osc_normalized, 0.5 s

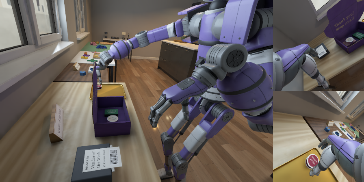R 589 -395 71, 0 0 -100, 50 -87 0, 86, tips 15 -4 125, 21 97 126, 4 98 125, -13 98 122. L 338 290 221, 0 0 -100, -100 0 0, 96, tips 15 12 123, 21 -106 124, 4 -106 125, -13 -107 122. Camera 535 592 461, -23 -87 -43, -97 21 10

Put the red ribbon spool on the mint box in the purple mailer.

[0.008, 0.004, -0.264, 0.000, 0.000, 0.000, -0.46, 0.001, 0.048, 0.001, 0.000, -0.047, 0.000, 0.000, -0.063, 0.000, 0.000, -0.045, 0.000, 0.000, 0.000, 0.000, 0.000, 0.000, 0.000, -1.00, 0.000, 0.000, 0.000, 0.000, 0.000, 0.000, 0.000, 0.000, 0.000, 0.000, 0.000, 0.000]
